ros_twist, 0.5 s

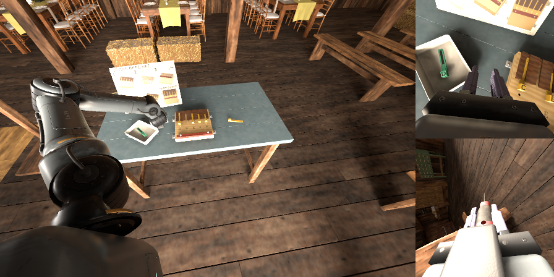R 115 -715 164, 12 -75 -65, -35 58 -74, 32. L 200 768 92, 3 68 -73, 100 -7 -3, 30. Head 64 53. Camera 192 67 750, 26 55 -80, 90 -43 0

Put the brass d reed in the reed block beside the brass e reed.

right_twist: {linear: {x: 0.000, y: 0.000, z: 0.000}, angular: {x: 0.00, y: 0.00, z: 0.00}}
right_gripper: {position: 0.000}
left_twist: {linear: {x: 0.294, y: -0.023, z: 0.044}, angular: {x: -0.08, y: -0.03, z: -1.28}}
left_gripper: {position: 0.030}
head: {pan: 0.00, tilt: 0.00}
